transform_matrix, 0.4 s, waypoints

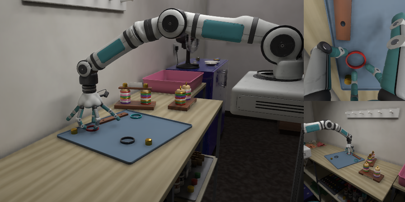R 775 77 24, 0 -1 -100, -44 90 -1, 62, tips 0 -39 140, 113 -37 129, 23 32 141, -23 31 141, -113 -36 129. Base. Camera 36 965 443, 43 -86 -27, -89 -45 0
matrix: -0.897 -0.442 0.003 0.775 -0.442 0.897 -0.012 0.077 0.003 -0.013 -1.000 0.024; gripper: 0.062; thumb: 0.000 -0.039 0.140; index: 0.113 -0.037 0.129; middle: 0.023 0.032 0.141; ring: -0.023 0.031 0.141; little: -0.113 -0.036 0.129
base: 0.000 0.000 0.000

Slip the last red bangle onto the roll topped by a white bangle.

matrix: -0.897 -0.442 0.005 0.774 -0.442 0.897 -0.012 0.077 0.001 -0.013 -1.000 0.010; thumb: 0.000 -0.040 0.141; index: 0.112 -0.036 0.130; middle: 0.023 0.033 0.140; little: -0.113 -0.036 0.130
